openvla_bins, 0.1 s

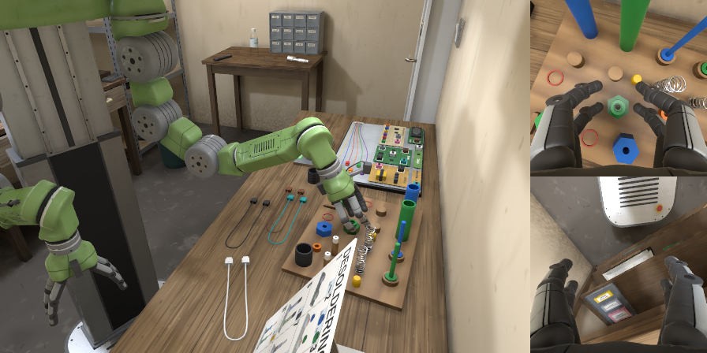R -397 268 807, 3 86 52, 78 -34 53, 126, tips 18 -74 147, 18 74 147, -18 74 147, -18 -74 147. L 238 105 926, 52 77 37, -14 51 -85, 46, tips 18 31 147, 18 -31 147, -18 -31 147, -18 31 147. Base. Camera 1427, -3 -86 -51

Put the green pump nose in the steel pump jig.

128 128 128 128 128 128 255 128 128 128 128 128 128 128 128 128 128 128 128 128 131 130 128 128 128 94 128 128 128 128 128 128 128 128 128 128 128 128 128 128 128
